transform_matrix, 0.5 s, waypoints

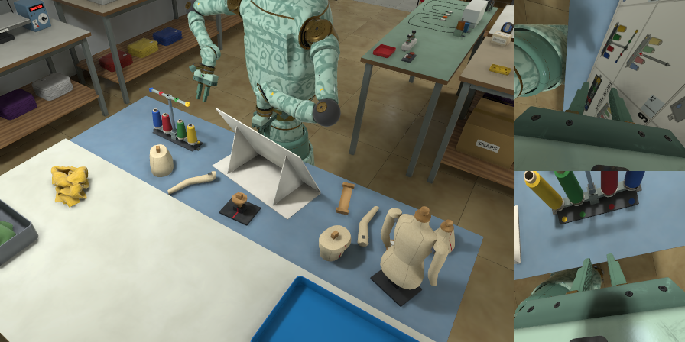R 303 -259 133, 41 12 -90, 27 -96 0, 28. L 275 170 133, 0 0 -100, 96 27 0, 37. Base. Camera 1154 1202 1135, -47 -58 -66, -77 63 0
right matrix: 0.870 0.274 0.410 0.303 0.248 -0.962 0.116 -0.259 0.426 0.001 -0.905 0.133; gripper: 0.028
left matrix: -0.273 0.962 0.002 0.275 0.962 0.273 -0.004 0.170 -0.005 0.001 -1.000 0.133; gripper: 0.037
base: 0.000 0.000 0.000

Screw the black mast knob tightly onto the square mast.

right matrix: 0.870 0.274 0.410 0.303 0.249 -0.962 0.115 -0.259 0.426 0.002 -0.905 0.133
left matrix: -0.273 0.962 0.001 0.275 0.962 0.273 -0.005 0.170 -0.005 0.000 -1.000 0.133
base: -0.005 0.033 0.033
